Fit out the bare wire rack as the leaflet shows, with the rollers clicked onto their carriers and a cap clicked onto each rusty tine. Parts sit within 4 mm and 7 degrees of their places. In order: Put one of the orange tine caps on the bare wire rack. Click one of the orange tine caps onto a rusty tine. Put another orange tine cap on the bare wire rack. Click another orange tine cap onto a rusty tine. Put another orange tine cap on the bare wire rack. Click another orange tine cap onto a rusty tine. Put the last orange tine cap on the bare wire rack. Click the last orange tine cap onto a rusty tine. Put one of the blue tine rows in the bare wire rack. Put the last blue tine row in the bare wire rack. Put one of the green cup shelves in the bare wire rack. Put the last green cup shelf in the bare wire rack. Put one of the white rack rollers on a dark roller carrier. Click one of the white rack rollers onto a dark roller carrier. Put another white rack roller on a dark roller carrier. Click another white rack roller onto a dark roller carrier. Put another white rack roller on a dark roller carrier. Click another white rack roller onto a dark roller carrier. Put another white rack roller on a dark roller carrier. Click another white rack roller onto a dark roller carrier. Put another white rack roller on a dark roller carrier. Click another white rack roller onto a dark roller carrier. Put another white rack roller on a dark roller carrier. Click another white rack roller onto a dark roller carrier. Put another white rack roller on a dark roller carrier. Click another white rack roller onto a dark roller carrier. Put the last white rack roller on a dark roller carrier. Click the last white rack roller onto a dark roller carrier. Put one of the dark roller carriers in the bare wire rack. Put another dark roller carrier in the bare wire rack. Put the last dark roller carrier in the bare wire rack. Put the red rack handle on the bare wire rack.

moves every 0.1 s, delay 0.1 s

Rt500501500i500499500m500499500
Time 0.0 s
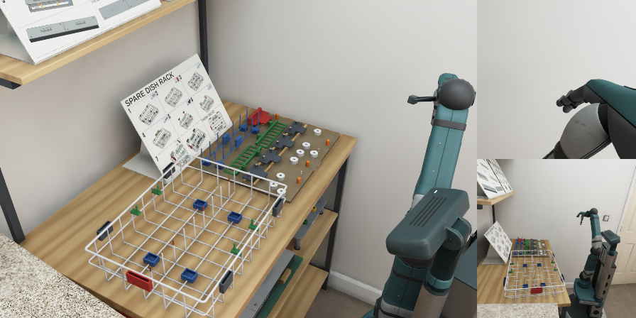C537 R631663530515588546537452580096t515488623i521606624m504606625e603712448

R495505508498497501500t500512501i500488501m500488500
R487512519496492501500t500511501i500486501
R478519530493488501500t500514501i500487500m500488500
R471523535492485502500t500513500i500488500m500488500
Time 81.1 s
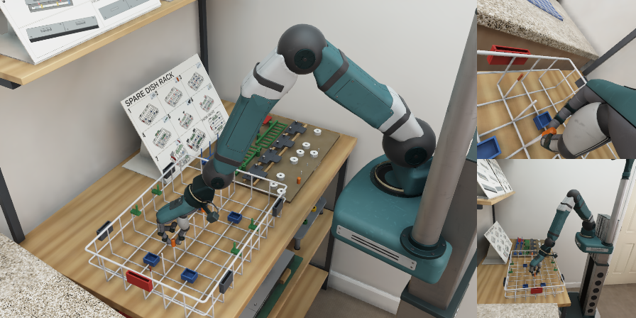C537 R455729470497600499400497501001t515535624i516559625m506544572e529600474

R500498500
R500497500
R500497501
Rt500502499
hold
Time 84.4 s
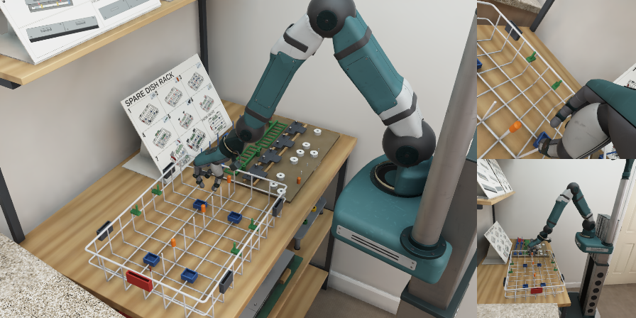C537 R478718515499600500407499537011t515528624i515565625m506544574e545588492

R534496539500511499500
R531497533500509499500
R526497526500507499500
R516499516501504499500
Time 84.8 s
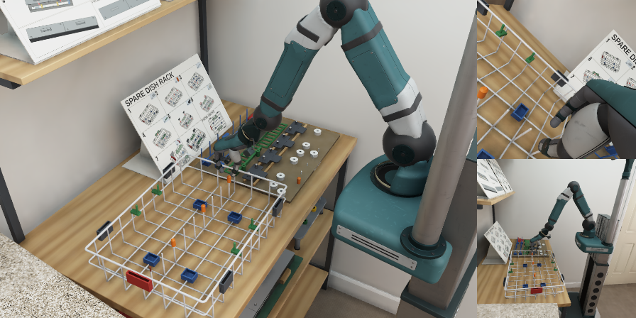C537 R491716528500600500413500550011t515528624i515565625m506544574e552585497

hold
R501500503
R500500502500501500500
hold
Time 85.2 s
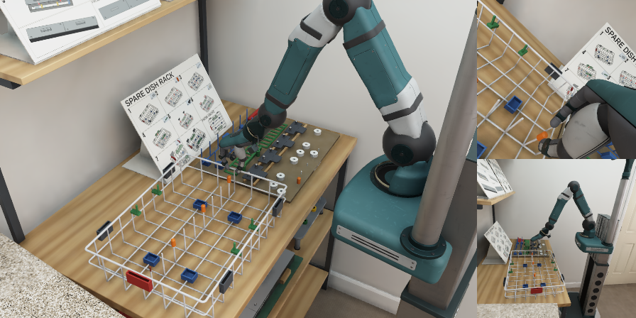C537 R493716531500600500415500552011t515528624i515565625m506544574e553585499

R500500500500500500500
B499500499
B493500490
B482500472
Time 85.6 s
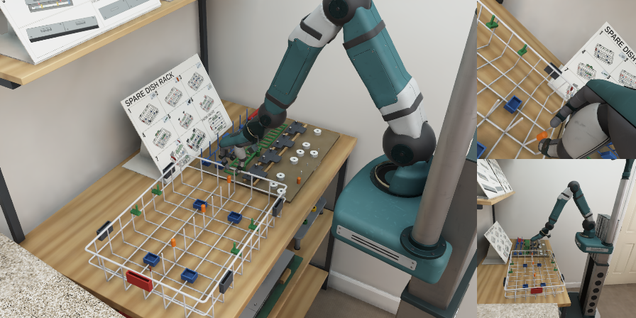C537 R493716531500600500415500552011t515528624i515565625m506544574e553585499

R502499500 B470501452
R503498500 B461502438
B457503433
B460503438
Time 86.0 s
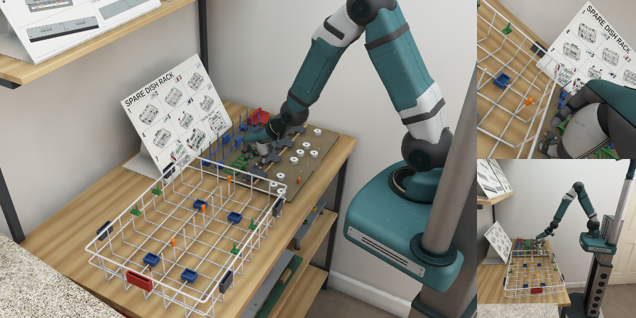C537 R513716537500600500422500563011t515528624i515565625m506544574e566585497

R500500500 B467502449
B478501467
R499501501
R498501500
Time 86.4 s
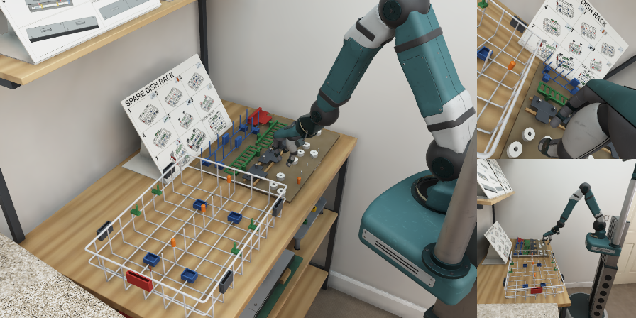C537 R532716540500600500431500573011t515528624i515565625m506544574e581585494

hold
hold
hold
hold
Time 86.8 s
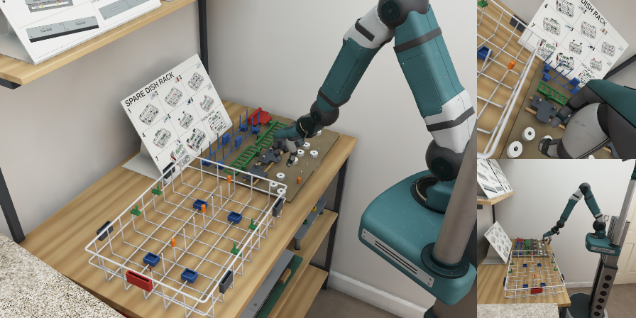C537 R532716540500600500431500572011t515528624i515565625m506544574e582585494

hold
R507509507500502500500
R514518513500505500500
R519526519500507500500
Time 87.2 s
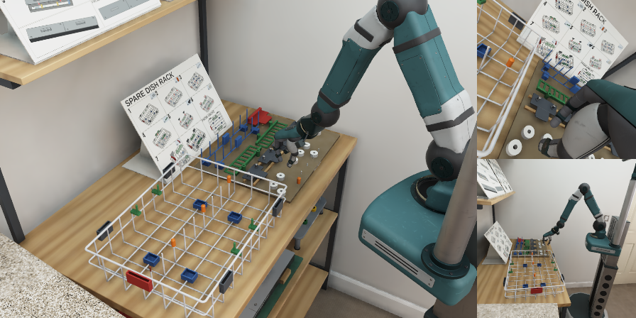C537 R533718542500600500432500574011t515528624i515565625m506544574e581585494

R522529521500507500500
R524530521500508500500
R524528520500507500500
R521524517501506500500
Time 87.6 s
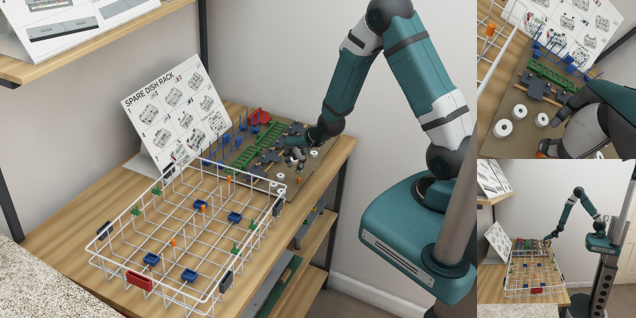C537 R542730550500600499441500580011t515528624i515565625m506544574e579593505

R518519513501505500500
R511510507
R505503503
hold
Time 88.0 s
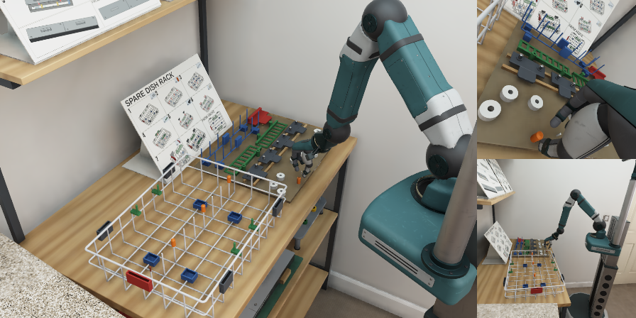C537 R547737554500600500445500584011t515528624i515565625m506544574e579599512

R501500501
hold
hold
hold
hold
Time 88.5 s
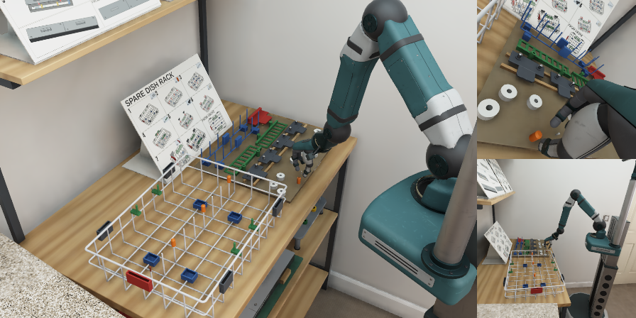C537 R548737554500600500445500584011t515528624i515565625m506544574e579599513

hold
R498507499
R496514498
R496518498499499500500
R498517499
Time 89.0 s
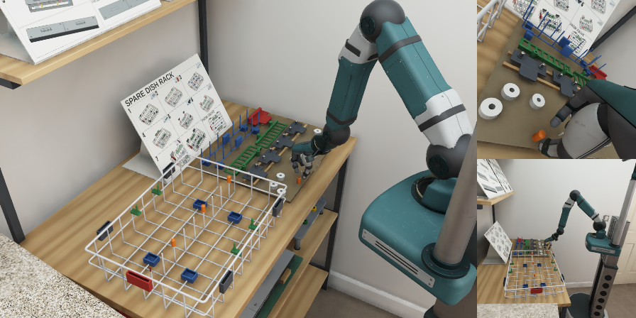C537 R547739554500600500445500583011t515528624i515565625m506544574e578601514

R500511499500500500500
hold
hold
hold
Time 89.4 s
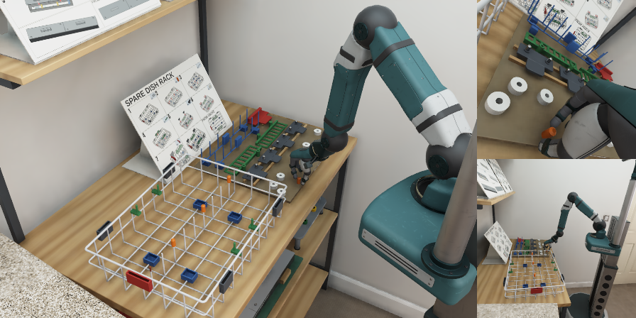C537 R546744554500600500445500583011t515528624i515565625m506544574e576605516

hold
Rt500504500i501495500
R499500500
Rt500504500i501495500
Rt500504500i501495500
Ri500495500
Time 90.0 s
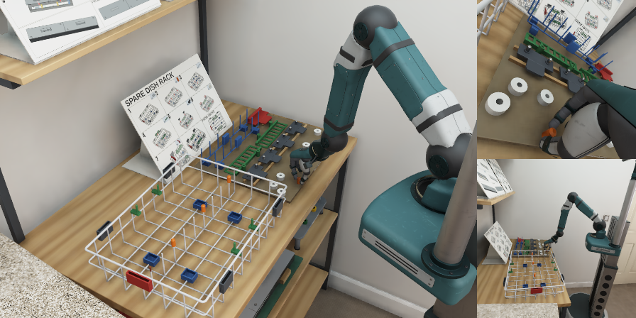C537 R546744554500600500445500583005t515532624i516560626m506544574e576605516

Rt500504500i500495500
Rt500501500i500498499
Rt500505498i501494497m500500498
Rt500507498i501492497m500500497
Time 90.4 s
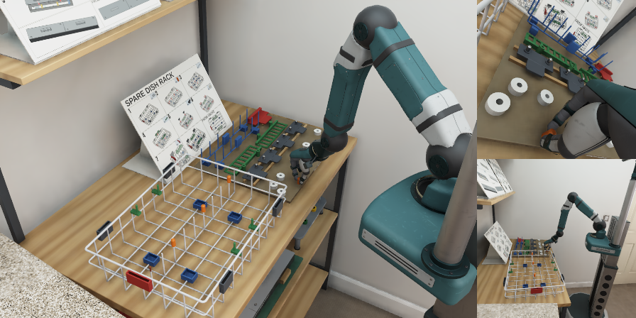C537 R546744554500600500445500583001t515534625i516557626m506544574e576605516

Ri501493498m500500497
Rt501508498m500500497
Rm500500497
Rm500500497
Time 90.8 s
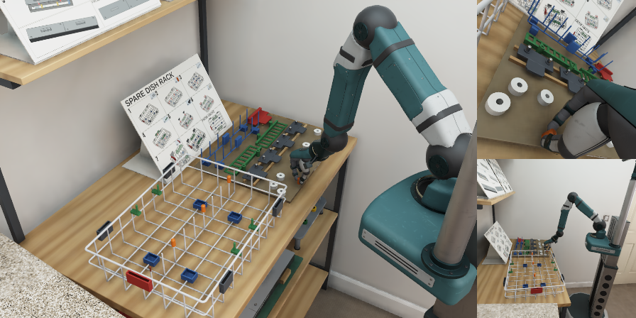C537 R546744554500600500445500583001t515534624i516556625m506544571e576605516

R500498500m500500497
R499487499
R495475498500499500500m500500497
R483469492500495500500
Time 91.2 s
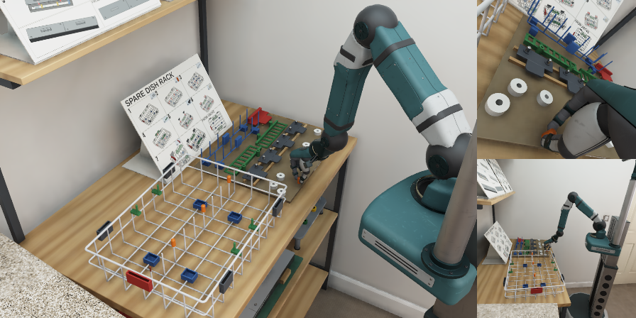C537 R546742554500600500445500583001t515535624i516556625m507544568e576603515

R470469485500492500500m500500497
R461470479500489500500
R457470476500489500500
R454472474500488500500m500501498
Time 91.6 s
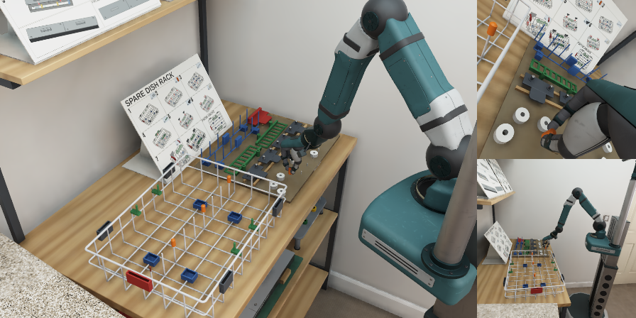C537 R536730549500600500437500577001t515535624i516556625m507544564e576594505

R452476472499488500500
R451482471499488500500
R450488470500488500500
R449493469500488501500
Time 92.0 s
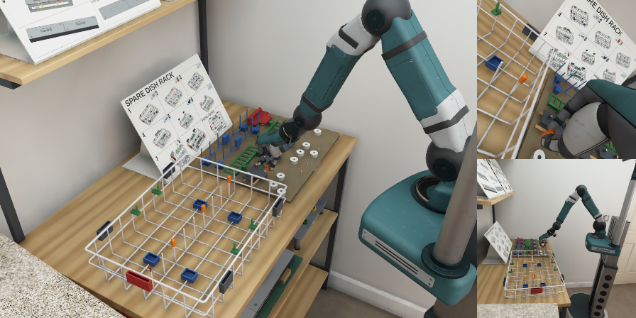C537 R517720538501600500424501565001t515535624i516556625m507545563e573590495

R449497467500488501500
R450499465500489500500
R452500464500489500500
R454500462500489501500
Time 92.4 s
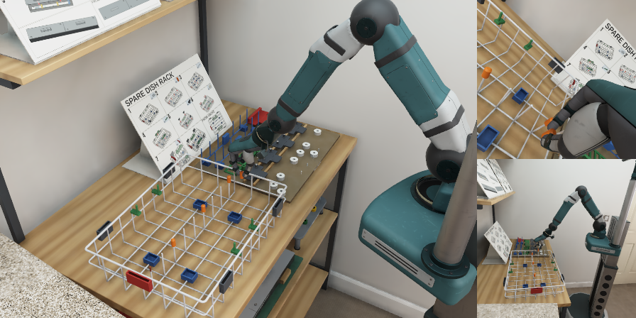C537 R497718526500600500414500552001t515535624i516556625m507545563e566592489

R456500459500489501500
R458500457499490500500
R459500456499490500500
R461500454500490501500
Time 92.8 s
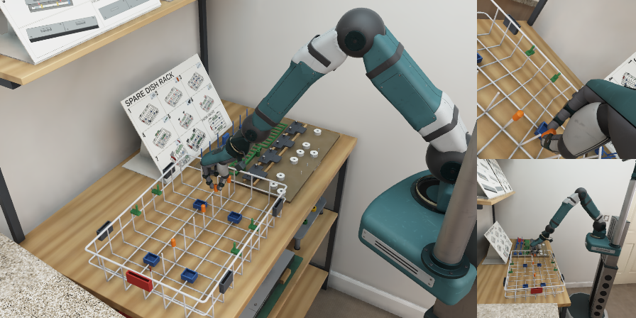C537 R481718512500600500408500539001t515535624i516556625m507545563e558596482

R463499452500489501500
R466499451500490501500
R467499450500490501500
R470500449500490500500
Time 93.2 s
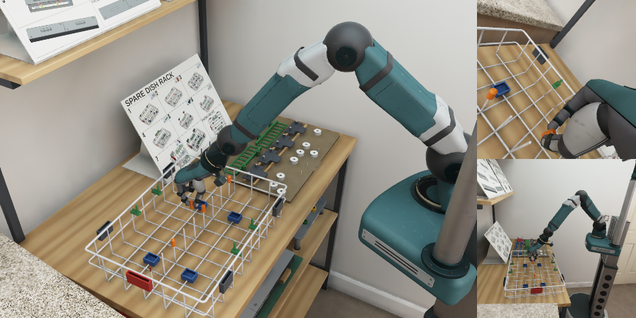C537 R464717492500600500403500524001t515535624i516556625m507545563e551600475

R472500447500490500500
R474500446500491501500
R476500445500491501500
R478499446500491500500
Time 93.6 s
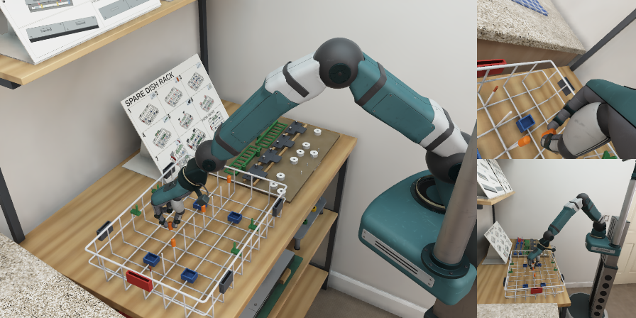C537 R452718471501600500400501510001t515535624i516556625m507545563e546605466

R482501448500491500500
R487509460500494501500
R492517474500496501500
R497514488
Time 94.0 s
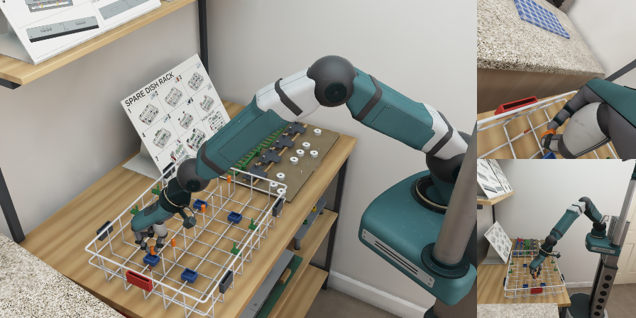C537 R444719452500600500400500498001t515535624i516556625m507545563e542611458

hold
hold
hold
R500502499499501500500
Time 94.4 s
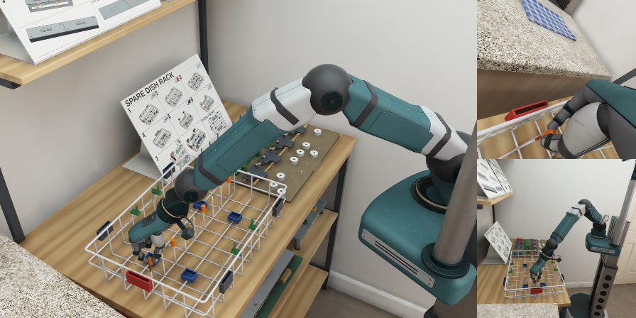C537 R444722449500600500400500496001t515535624i516556625m507545563e540613456

R499504498
R500503498499501500500
hold
hold
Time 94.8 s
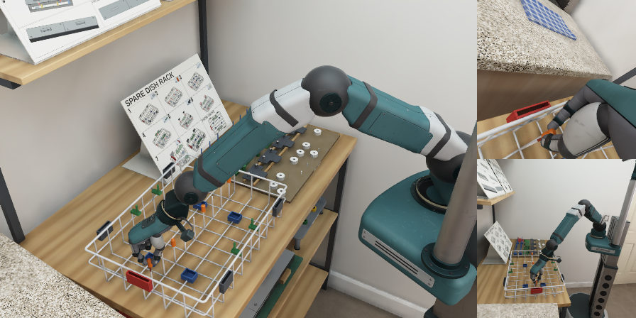C537 R443723448500600499400500497001t515535624i516556625m507545563e540614456

hold
R500500501500500501500
R500500501500499502500
hold
R500500500500500501500
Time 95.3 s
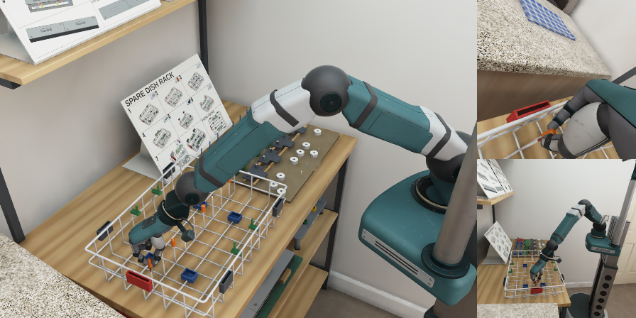C537 R443724448499600499400499497001t515535624i516556625m507545563e540614456

hold
hold
R500501500
R500503500
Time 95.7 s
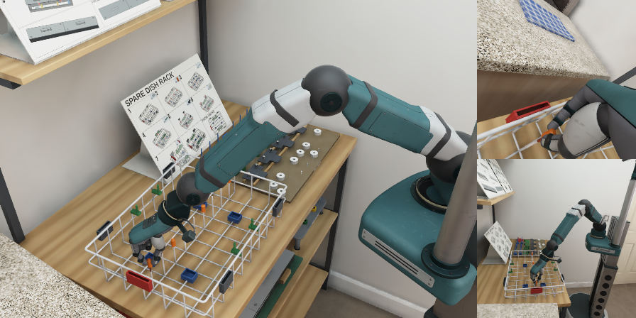C537 R443724448498600499400498497001t515535624i516556625m507545563e540614456

R500504500
R500505500
R500504500
R500504500
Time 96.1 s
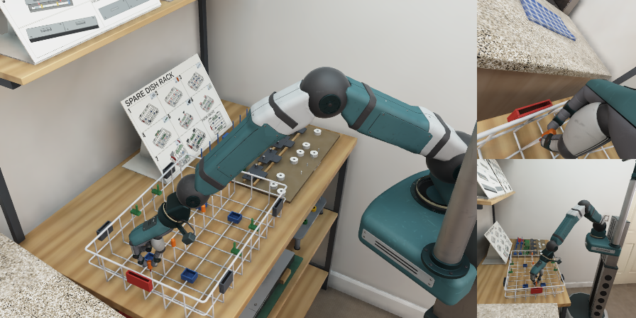C537 R443725448498600499400498497001t515535624i516556625m507545563e539615456

hold
hold
hold
hold
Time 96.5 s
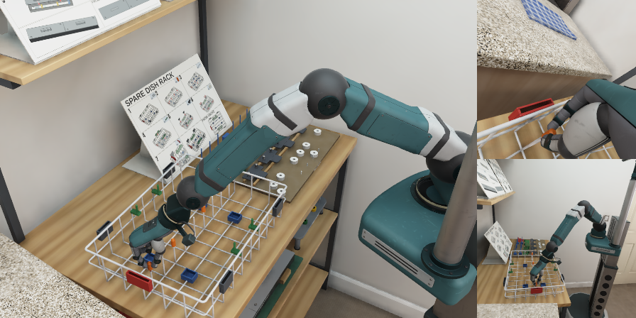C537 R443726448498600499400498497001t515535624i516556625m507545563e539616456

R500502500
R500505500
R500505500
R500504500
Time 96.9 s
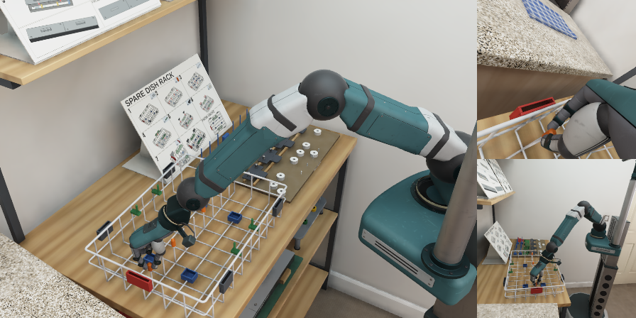C537 R443727448498600499400498497001t515535624i516556625m507545563e538616456

hold
hold
hold
Rt501504499i501497499
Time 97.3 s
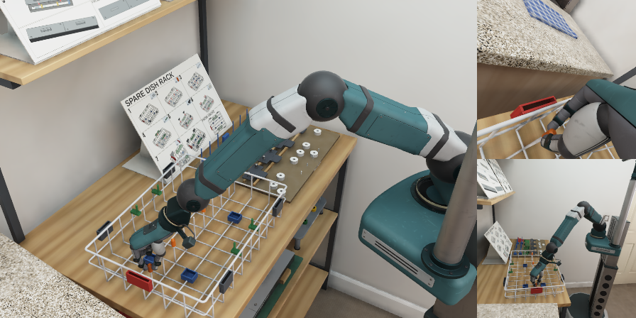C537 R443728448498600499400498497001t515535624i516556625m507545563e538617456

Rt500501500i500500501
Rt500498500i500502500
Rt500496500i499504499
Rt500496500
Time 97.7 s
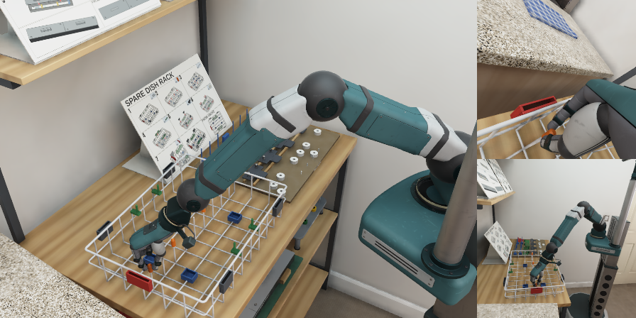C537 R443728448498600499400498497003t515533624i516558626m507545563e538617456

Ri499504500m500500501
Rt501500500m500500502
Rm500499507
Rt500501500i500501500m500499504
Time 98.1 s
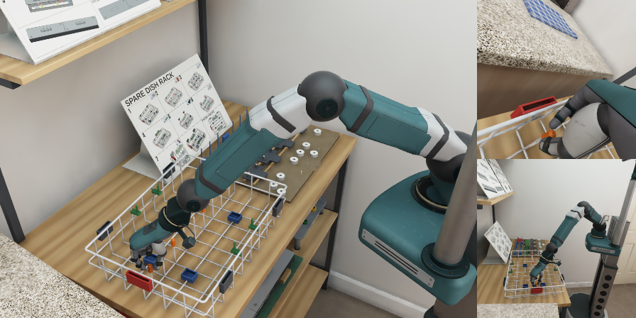C537 R443728448498600499400498497008t515530624i515562625m507545564e538617456

R501499501m500499507
R501494501500500502500m499500505
R502487501500500505500m499500505
R503486501500500505500
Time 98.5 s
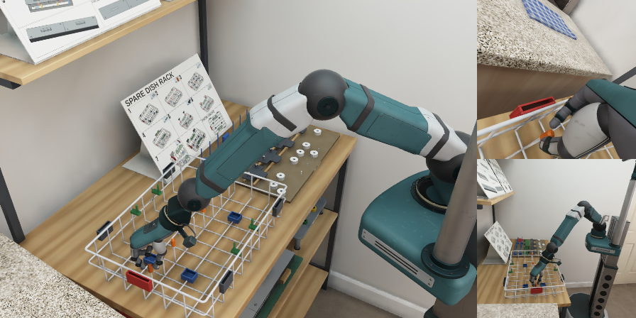C537 R443728448497600499400497497007t515531624i515563625m507543571e538616456

R503492501m500500502
hold
R500500500
hold
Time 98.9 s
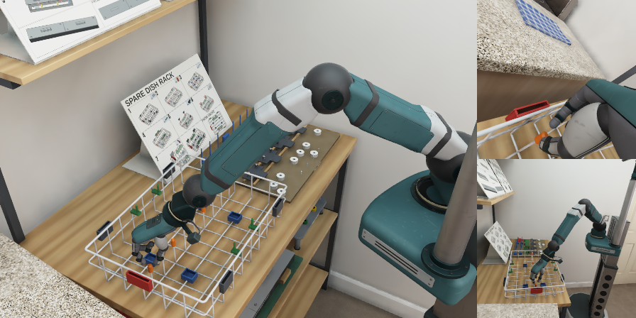C537 R444724448493600499400493497007t515531624i515563625m506544574e540613456

Rt500505500i500495500
R500500500
Rt500505500i500495500
Rt500505500i501494500
Rt500504500i501495500
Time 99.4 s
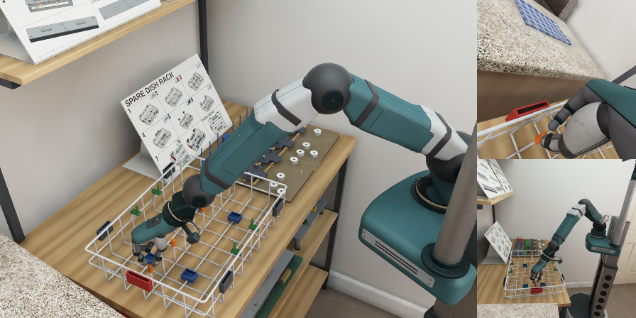C537 R444724448493600499400493497000t515536624i516558626m506544574e540613456

Rt500505500i501494500
Rt500505500i500495500
Rt501505498i501494498
Rt502516494i503482493m500500498
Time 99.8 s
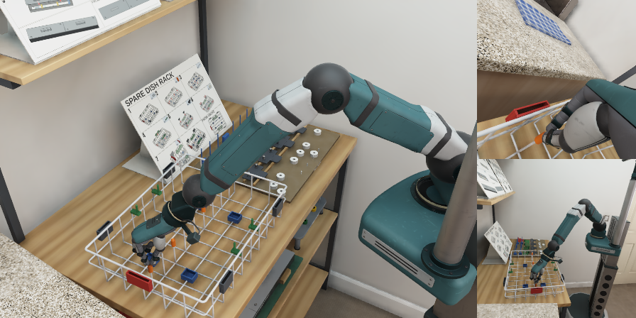C537 R444724448493600499400493497000t515540625i516553626m506544574e540613456

Rt501510497i502491497m500500497
Rt500504499i499500500m500500497
Rt500503499i498502500m500500498
R500501500t500503499i499502500m500500501
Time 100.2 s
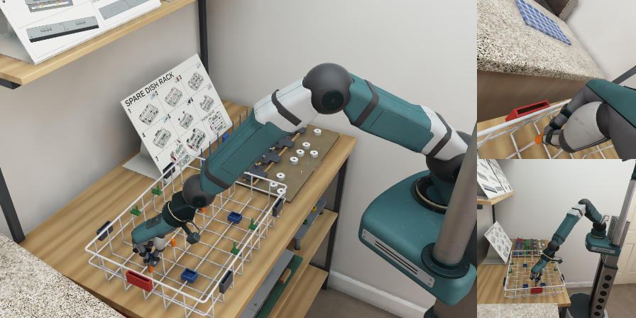C537 R444724448493600499400493497000t515539625i518549625m506544572e540613456

R500502500t500504499i501500500
R500504500t500504499i500501500m500500502
R500504500i500501500
R500505500t500503499m500500501
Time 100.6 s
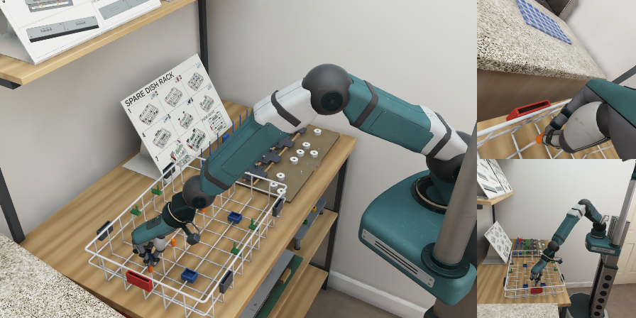C537 R444725448493600499400493497000t515539625i517550625m506544572e540614456

R500507500m500500501
R500508500t502514496i502490496m500500499
R501507501t501511497i501493497
R501504501m500500498
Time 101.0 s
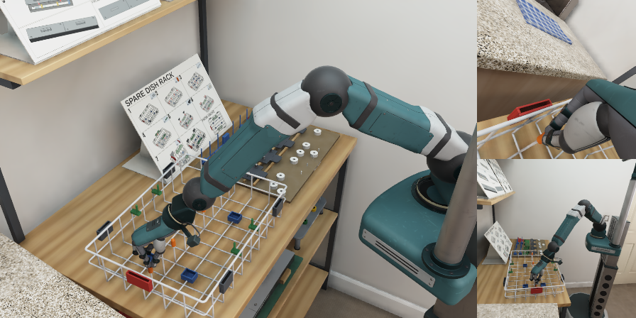C537 R443726448492600499400492497000t514539625i518549625m506544573e539615456

R501501500t501512497i500494498
R501498500
R501496500m500500499
R500495500
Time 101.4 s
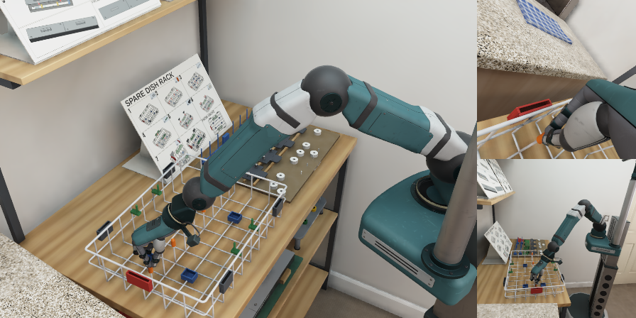C537 R444725448493600499400493497000t514539625i517549625m506544571e540614456

Rt501503499i499501500m500500501
Rt501503499m500500502
hold
Rt501504499i500499500m500500502
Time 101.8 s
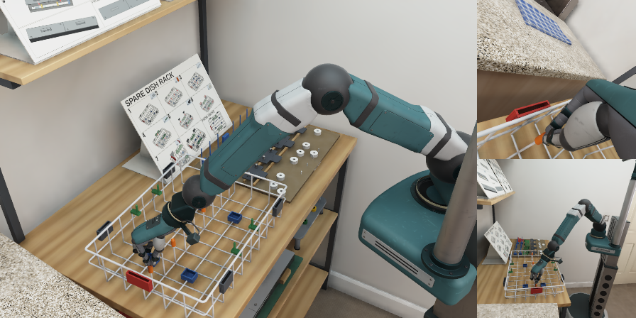C537 R444724448493600499400493497000t514540625i517551625m506544572e540613456

hold
Rt502510497i501494498
Rt502512496i502490496m500500497
Rt502506499i501496499
Rt501505498m500500497
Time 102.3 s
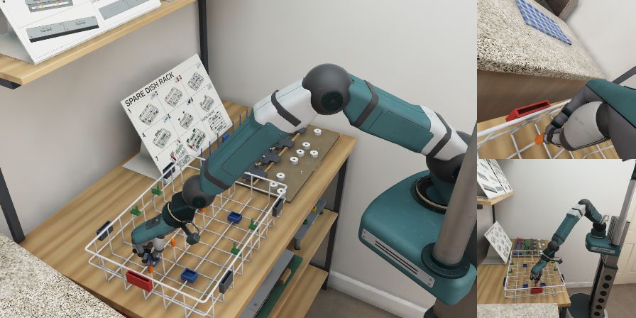C537 R444724448493600499400493497000t514541625i517551625m506544572e540613456

Rm500500498
R500500501500500498500t501501499i500499500m500500499
R500500501501500495500t501493499i499507500m500500502
Rt501488499i498513500m500500504
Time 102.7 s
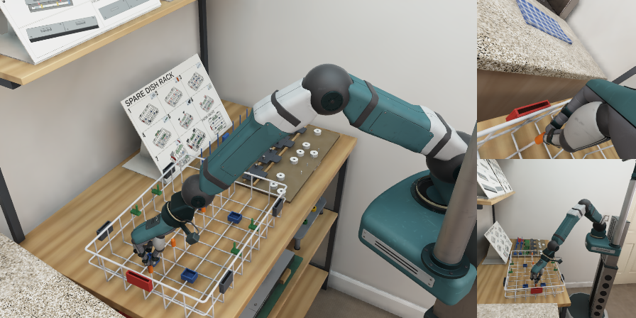C537 R444724448495600499400495497000t514540625i517552626m506544570e540613456

Ri498514501m500500504
R500499500500500500500t500493500i499508500
R500500500
R500503500
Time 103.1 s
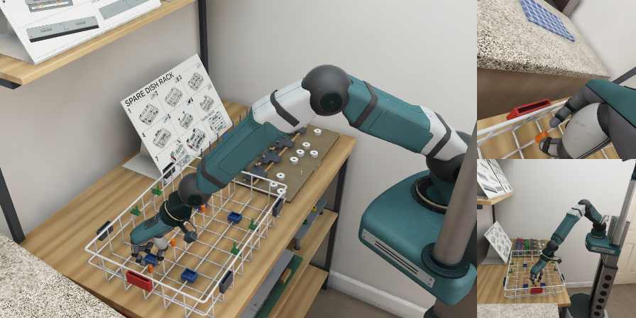C537 R444724448497600499400497497010t515529624i515565626m506544574e540614456

R500506500
R500507500
R500508500
R500508500t500501501
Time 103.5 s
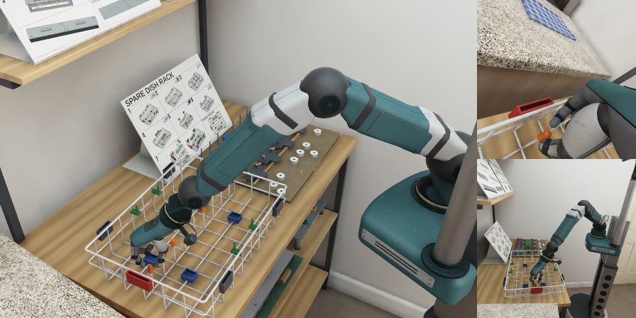C537 R444726448497600499400497497010t515529624i515565626m506544574e539615456

R500507500
R500504500t500501500
R501502500
hold
